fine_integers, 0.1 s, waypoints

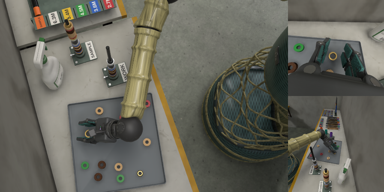R 838 280 63, 71 0 -70, 0 -100 0, 44. Camera 642 452 1371, -1 -24 -97, -100 -8 2
83819,28041,6339,-28977,93,-12071,4436

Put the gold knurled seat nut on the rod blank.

83813,28038,4544,-28988,36,-12105,4436
